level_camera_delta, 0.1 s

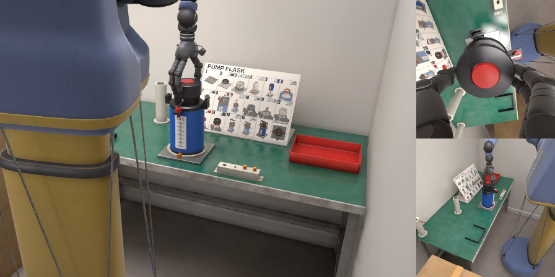R -74 525 1635, 0 100 0, -60 0 -80, 112, tips 0 -69 177, 15 65 178, -15 66 178. Base. Camera 846, 1 43 90, 100 -2 0

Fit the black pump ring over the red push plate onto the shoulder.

R499501500500548500485t500513501i500490500m500490500 B500500500
